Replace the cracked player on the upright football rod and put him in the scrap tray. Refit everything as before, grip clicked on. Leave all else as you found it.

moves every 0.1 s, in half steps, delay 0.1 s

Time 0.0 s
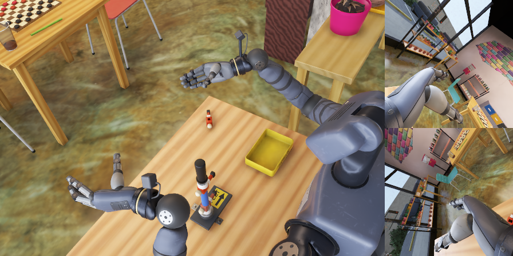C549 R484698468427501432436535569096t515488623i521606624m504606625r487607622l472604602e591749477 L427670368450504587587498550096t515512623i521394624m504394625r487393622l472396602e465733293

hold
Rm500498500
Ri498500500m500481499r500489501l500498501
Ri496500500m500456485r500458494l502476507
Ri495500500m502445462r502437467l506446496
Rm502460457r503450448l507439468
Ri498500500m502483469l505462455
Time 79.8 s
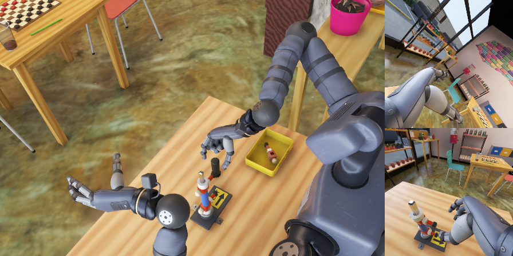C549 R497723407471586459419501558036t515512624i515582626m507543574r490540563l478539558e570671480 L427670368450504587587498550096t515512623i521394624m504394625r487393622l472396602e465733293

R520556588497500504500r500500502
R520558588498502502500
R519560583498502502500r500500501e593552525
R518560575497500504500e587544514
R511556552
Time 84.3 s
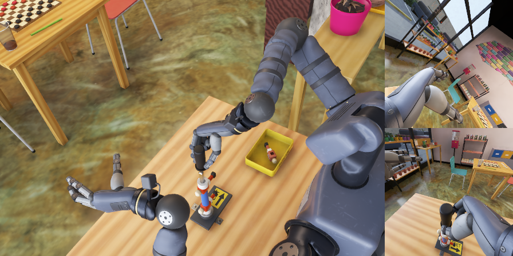C549 R487696387468584456419500559012t515526624i515561625m507545562r490543556l478542551e559658467 L427670368450504587587498550096t515512623i521394624m504394625r487393622l472396602e465733293

hold
hold
hold
R498510502
R497518504500500498500
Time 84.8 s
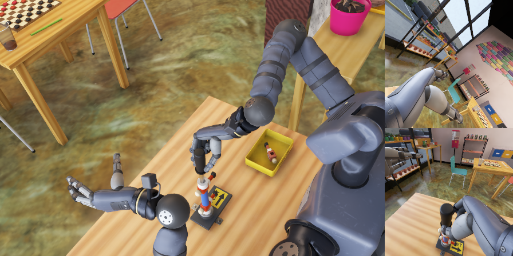C549 R487699387468584456419500559012t515526624i515561625m507545562r490543556l478542551e557660467 L427670368450504587587498550096t515512623i521394624m504394625r487393622l472396602e465733293

R498518502
R500516500
R500516500e500500500
R500514500
R500508500
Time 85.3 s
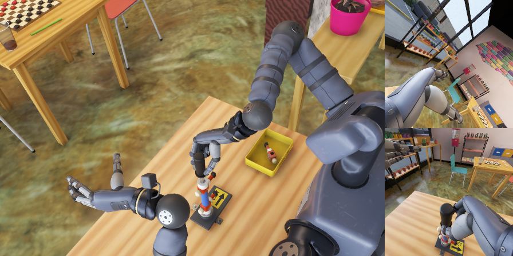C549 R487704387469584456419501559012t515526624i515561625m507545562r490543556l478542551e556661467 L427670368450504587587498550096t515512623i521394624m504394625r487393622l472396602e465733293

hold
hold
hold
R502516500t503528490i505474489m500500501
R502534500t504535486i507468484
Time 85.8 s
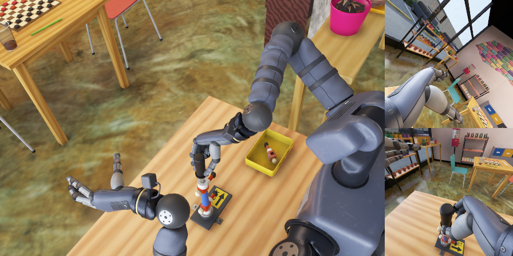C549 R487705387469584456419501559011t515526624i516560625m507545562r490543556l478542551e556662467 L427670368450504587587498550096t515512623i521394624m504394625r487393622l472396602e465733293

R500538500t504535485i507467483
R500536500t504535485i507466483
R500532500
R500536500
R500546500
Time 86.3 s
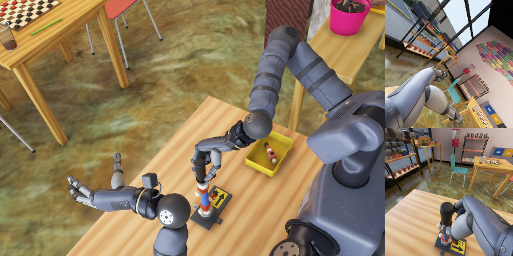C549 R487711387467583456419499559010t516527624i516560625m507545563r490543556l478542551e554665468 L427669368450504587587498550096t515512623i521394624m504394625r487393622l472396602e465733293

R500554500
R500554498e486514496
hold
hold
R499536496
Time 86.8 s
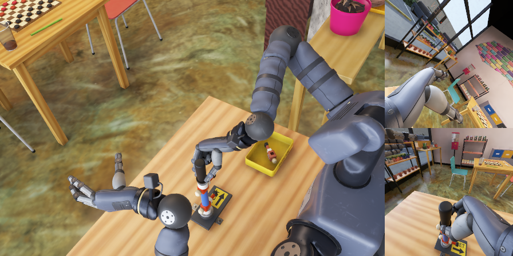C549 R487712388465582456419497559011t518526624i517559625m507545563r490543556l478542551e554666468 L428669368450504587587498550096t515512623i521394624m504394625r487393622l472396602e465733293

R499520496
R501504496
R500492498
R500490498
Ri507466482
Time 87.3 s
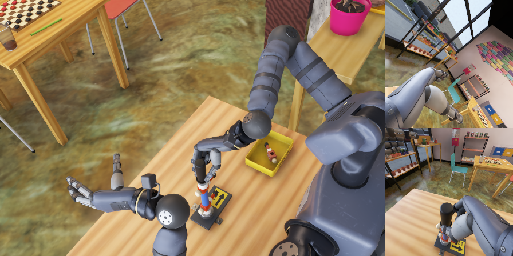C549 R487711387469584456419501559011t515526624i516559625m507545563r490543556l478542551e554665468 L426670368450504587587498550096t515512623i521394624m504394625r487393622l472396602e465733293

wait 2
R502496500t504527491i505474488
R502500500t501510498i501491497
Rt500499500i500501500
Rt500498500i500502500
Rt501497500i500503500
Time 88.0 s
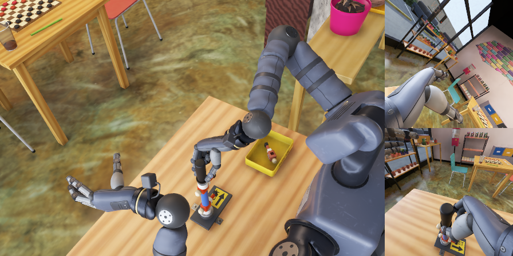C549 R487711387469584456419500559014t514524624i515562626m507545563r490543556l478542551e554665467 L427670368450504587587498550096t515512623i521394624m504394625r487393622l472396602e465733293

Rt501496500i500503500
Rt501491500i500514500m500498503r500498504l501498502
R502500502t500484500i499521500m500499503l501498505
R509494511t500489500m499498508r500498507l501498505
R517484523m499499507r500499504l500499502
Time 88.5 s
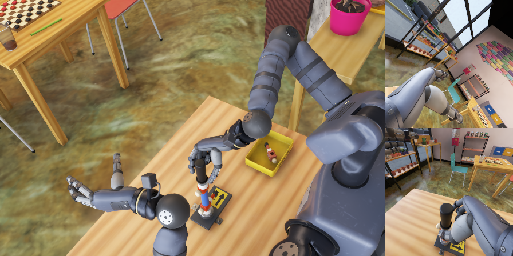C549 R488710388469584456419501559038t515510624i515582626m507543567r490541560l479539555e555665468 L427670368450504587587498550096t515512623i521394624m504394625r487393622l472396602e465733293

R529468540m499500506r499500503l500500502e552490531
R537456554m500501503r500500502l500500502e571488540
R544442561r500500502e583490542
R546432563502500498500m500500501r500500502l500500502
R546426561505500497500
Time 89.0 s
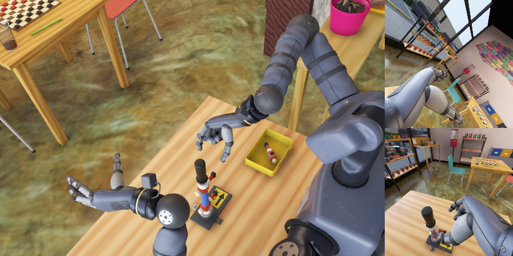C549 R498697402469584456419500559040t515509624i514584625m506544574r490541565l479539558e574662478 L427670368450504587587498550096t515512623i521394624m504394625r487393622l472396602e465733293

R543426554506500497500r500499501
R532438543
R522458531502500498500l501500501
R510480517502500498500
R503492505
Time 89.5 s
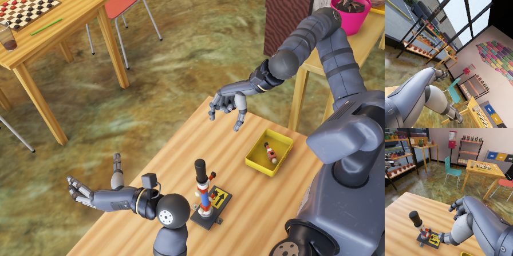C549 R506684412470586459419500559040t515509624i514584625m506543574r490540566l479539560e586662481 L427670368450504587587498550096t515512623i521394624m504394625r487393622l472396602e465733293

hold
hold
hold
hold
hold
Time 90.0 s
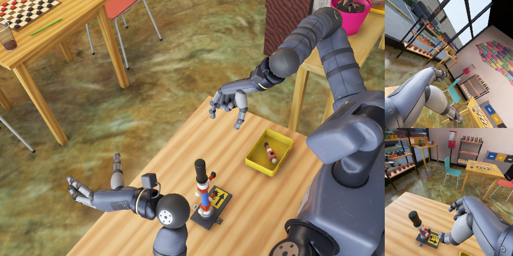C549 R506683412470587460419500559040t515509624i514584625m506543574r490540566l479539560e586661481 L427670368450504587587498550096t515512623i521394624m504394625r487393622l472396602e465733293

hold
hold
hold
hold
hold
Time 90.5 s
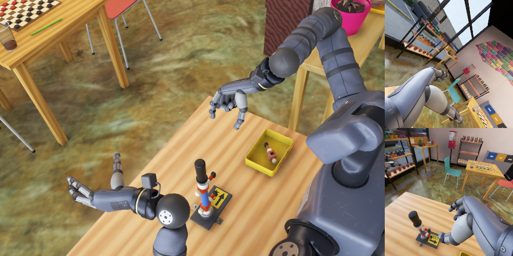C549 R506683412470587460419500559040t515509624i514584625m506543574r490540566l479539560e586661481 L427670368450504587587498550096t515512623i521394624m504394625r487393622l472396602e465733293

done
